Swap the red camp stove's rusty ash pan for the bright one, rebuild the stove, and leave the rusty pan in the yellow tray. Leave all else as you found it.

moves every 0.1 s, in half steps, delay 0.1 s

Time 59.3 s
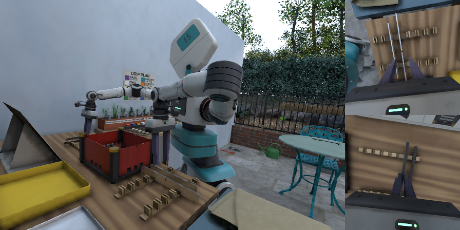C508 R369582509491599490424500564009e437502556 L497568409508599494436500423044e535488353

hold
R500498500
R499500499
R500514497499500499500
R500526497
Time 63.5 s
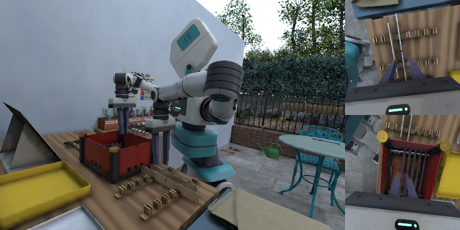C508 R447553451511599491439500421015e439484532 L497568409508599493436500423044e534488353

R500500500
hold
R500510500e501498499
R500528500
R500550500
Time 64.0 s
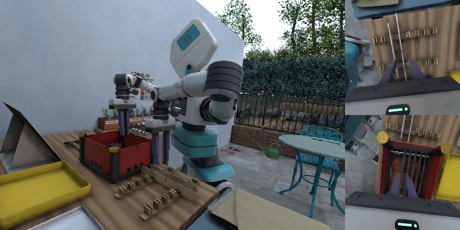C508 R448556451511599491439500421015e439485532 L497568409508599494436500423044e535488353

R499574501
R500580500
R500570500
R500552500501500501500
R500540500e497510491
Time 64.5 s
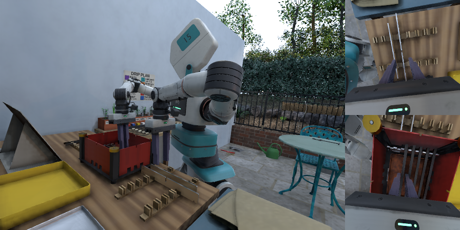C508 R447575451511599492439500421015e436493531 L497568409508599494436500423044e535488353

R500524500500500500484
R500510500
hold
hold
hold
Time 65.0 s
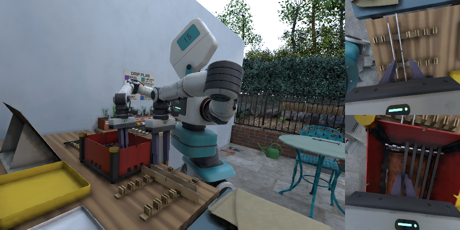C508 R447578451511599492439500421009e436494530 L497568409508599494436500423044e534488353

hold
R500490500
R500472500
R500446500
R500420500
R500406500
R496400501500502500500
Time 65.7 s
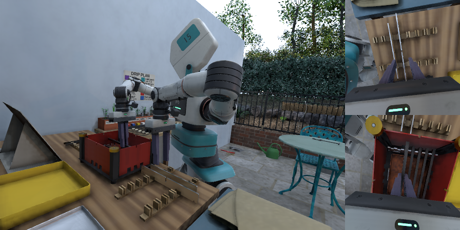C508 R447567451511599491439500421009e437489531 L497568409508599494436500423044e534488353

R487414510500508500500e515460513
R473440518500518500500
R453464532500530500500
R432478547500542500500
R420488559500550500500
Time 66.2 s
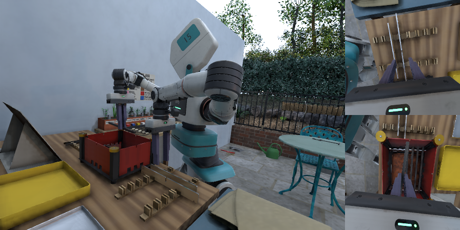C508 R439547457509599489426500433009e440481541 L497568409508599494436500423044e535488353

R416494560500554500500
R413498560501554501500e509500547
R412500561501554501500e509500541
R412498561501554501500e507504535
R413498563500556500500e504506530
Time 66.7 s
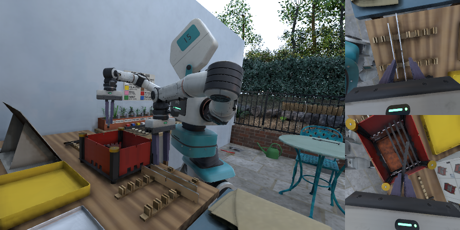C508 R416546474503599486402500479009e442483554 L497568409508599494436500423044e535488353

R413504563500554500500e504506524
R416514560501552501500
R422532557501550501500
R427558552501546501500
R432578547501542501500
